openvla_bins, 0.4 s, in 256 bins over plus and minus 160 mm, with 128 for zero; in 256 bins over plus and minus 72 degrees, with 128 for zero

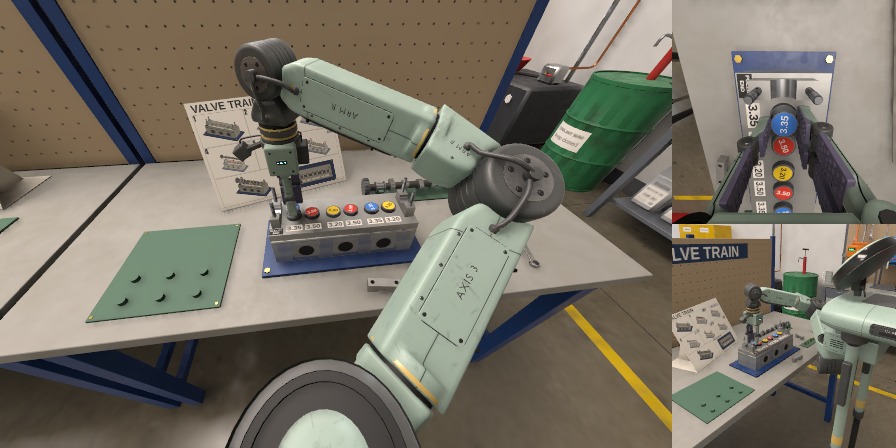R -97 -48 497, 0 71 70, -12 -70 70, 29. Base. Head -7 45. Camera 459, 0 -71 -70

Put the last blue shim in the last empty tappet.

128 130 130 128 128 128 57 128 128 128 128 128
